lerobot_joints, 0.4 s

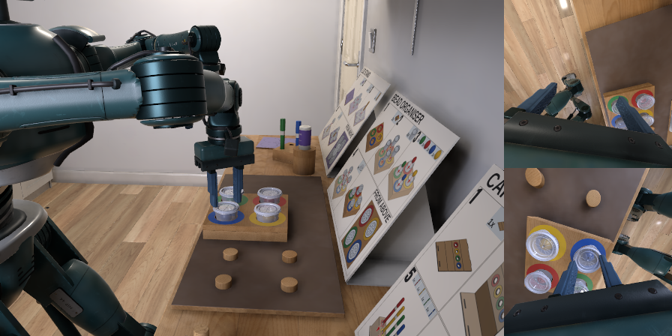R joints 95 -3 -102 87 -84 78 -31, 384 101 883, 0 0 -100, -87 -49 0, 41. L joints 105 84 -93 132 -80 98 -71, 312 326 976, -1 -1 -100, 87 -49 0, 110. Torso joints 353. Base. Camera 498 -728 1240, -7 94 -33, 100 7 0
{"right_j1.pos": 95.0, "right_j2.pos": -3.2, "right_j3.pos": -101.9, "right_j4.pos": 86.9, "right_j5.pos": -84.4, "right_j6.pos": 78.3, "right_j7.pos": -30.7, "right_grip.pos": 37, "left_j1.pos": 105.1, "left_j2.pos": 84.3, "left_j3.pos": -93.0, "left_j4.pos": 131.8, "left_j5.pos": -80.3, "left_j6.pos": 97.6, "left_j7.pos": -71.4, "left_grip.pos": 100, "t1.pos": 352.8, "forward.pos": 0.0, "left.pos": 0.0, "turn_left.pos": 0.0}

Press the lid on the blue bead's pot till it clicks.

{"right_j1.pos": 103.3, "right_j2.pos": 3.1, "right_j3.pos": -94.3, "right_j4.pos": 96.2, "right_j5.pos": -77.4, "right_j6.pos": 85.2, "right_j7.pos": -27.5, "right_grip.pos": 73, "left_j1.pos": 105.1, "left_j2.pos": 84.2, "left_j3.pos": -93.0, "left_j4.pos": 131.8, "left_j5.pos": -80.3, "left_j6.pos": 97.6, "left_j7.pos": -71.3, "left_grip.pos": 100, "t1.pos": 353.3, "forward.pos": -0.1, "left.pos": -0.1, "turn_left.pos": 0.0}
